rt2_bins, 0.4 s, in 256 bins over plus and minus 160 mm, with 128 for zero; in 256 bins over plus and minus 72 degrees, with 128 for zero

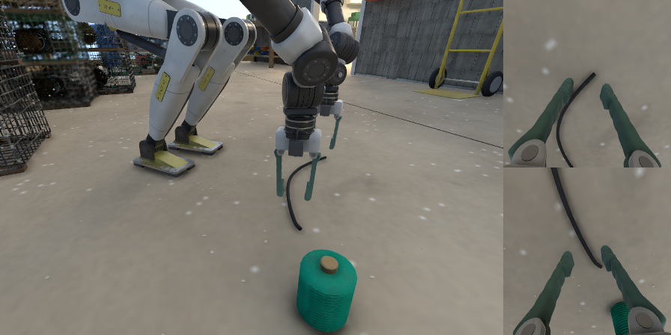R 528 -181 70, 0 0 -100, 99 16 0, 53. L 529 199 68, 0 0 -100, 100 -1 0, 52. Camera 658 -706 402, -38 81 -44, 91 42 -1

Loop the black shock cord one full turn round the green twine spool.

0 129 120 124 128 128 154 153 132 129 124 128 128 89 149
